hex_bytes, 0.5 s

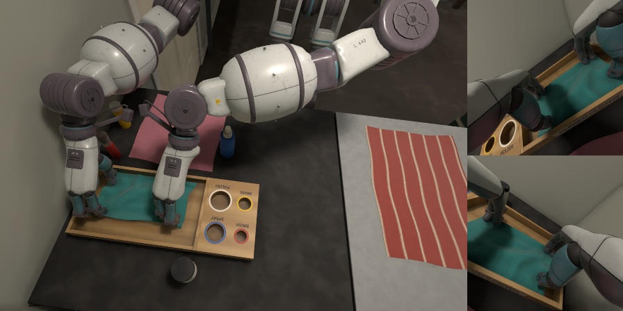R -302 596 224, 0 100 0, -15 0 -99, 56, tips 22 29 153, 30 106 155, 6 105 154. L -122 596 214, 0 100 0, 19 0 98, 58, tips 22 -32 154, 30 -113 155, 6 -109 154. Base. Camera 625, 3 87 49, 100 -4 0

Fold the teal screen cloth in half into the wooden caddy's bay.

8008008008008008008218008008008008008008008008007F679B7FB8008008007A4800800800800800800800800800800800800
